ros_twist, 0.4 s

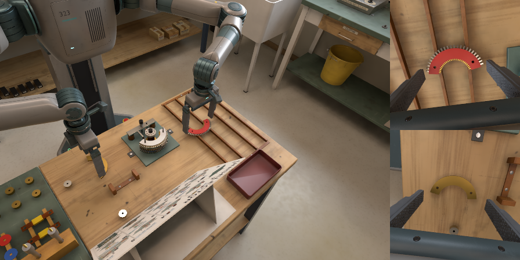R 500 -220 54, 0 0 -100, 100 -2 0, 128. L 584 199 38, 0 0 -100, 0 -100 0, 128. Base. Camera 1067 -339 821, -44 48 -76, 66 75 9

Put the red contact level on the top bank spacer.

right_twist: {linear: {x: 0.000, y: 0.000, z: 0.000}, angular: {x: 0.00, y: 0.00, z: 0.00}}
right_gripper: {position: 0.128}
left_twist: {linear: {x: 0.002, y: 0.002, z: -0.018}, angular: {x: 0.00, y: 0.00, z: 0.00}}
left_gripper: {position: 0.128}
cmd_vel: {linear: {x: 0.000, y: 0.000}, angular: {z: 0.000}}
